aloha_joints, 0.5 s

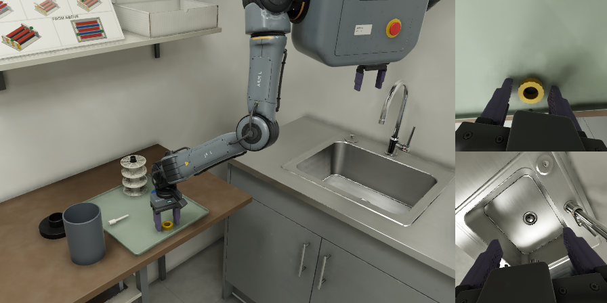R joints -45 120 9 129 -46 -6 141, 314 -380 371, 0 0 -100, 0 -100 0, 94. L joints -19 4 45 73 -31 -57 -6, 152 498 19, 0 0 -100, 17 -99 0, 56. Torso joints 761. Base. Camera -923 738 888, 81 -34 -47, -37 -93 4
[-0.340, 0.062, 0.781, 1.269, -0.533, -0.997, -0.112, 0.60, -0.777, 2.098, 0.152, 2.255, -0.801, -0.102, 2.465, 1.00, 0.761, 0.000, 0.000, 0.000]

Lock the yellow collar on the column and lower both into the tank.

[-0.339, 0.063, 0.780, 1.266, -0.532, -0.995, -0.113, 0.27, -0.777, 2.098, 0.152, 2.255, -0.801, -0.102, 2.466, 1.00, 0.761, 0.000, 0.000, 0.000]
